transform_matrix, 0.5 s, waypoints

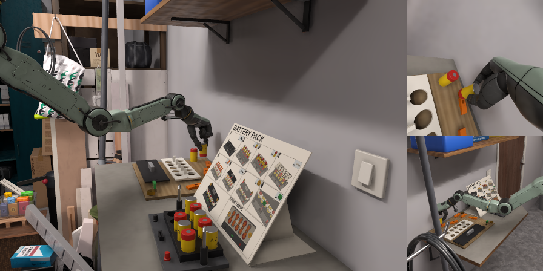R 839 -284 105, 12 -27 -95, 99 -7 15, 14, tips 19 33 148, 21 78 150, 8 53 80, -13 49 72. Base. Camera -422 -1006 453, 85 49 -20, 50 -87 2
matrix: 0.105 0.987 0.124 0.839 0.960 -0.068 -0.270 -0.284 -0.259 0.147 -0.955 0.105; gripper: 0.014; thumb: 0.019 0.033 0.148; index: 0.021 0.078 0.150; middle: 0.008 0.053 0.080; ring: -0.013 0.049 0.072
base: 0.000 0.000 0.000

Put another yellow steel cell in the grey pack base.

matrix: 0.121 0.986 0.112 0.726 0.958 -0.087 -0.272 -0.333 -0.259 0.140 -0.956 0.127; gripper: 0.000; thumb: 0.021 0.048 0.144; index: 0.022 0.064 0.146; middle: 0.008 0.054 0.076; ring: -0.014 0.051 0.068
